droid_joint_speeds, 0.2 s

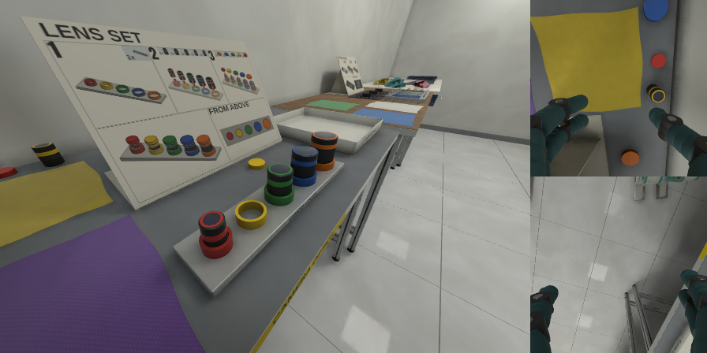R joints 82 83 -38 115 104 -108 -35, 412 -295 255, 1 0 -100, 0 100 0, 126, tips 0 -75 146, 12 74 147, -12 74 147. L joints 79 126 -75 102 -67 79 58, 312 584 200, 0 0 -100, 46 89 0, 65, tips 0 42 146, 12 -40 146, -12 -40 147. Torso joints 447. Base. Head 20 32. Camera 189 31 210, 80 29 -53, 34 -94 0

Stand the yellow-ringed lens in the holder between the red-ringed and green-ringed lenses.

[0.00, 0.00, 0.00, 0.00, 0.00, 0.00, 0.00, 0.00, 0.000, 0.000, 0.000, 0.000, 0.000, 0.000, 0.000, 0.000, 0.000, -0.14, -0.30, -0.04, -0.50, 0.00, -0.08, 0.45, 0.48, 0.000, 0.000, 0.000, 0.000, 0.000, 0.000, 0.000, 0.000, 0.000, 0.000, 0.000, 0.000, 0.00, 0.00, 0.00]
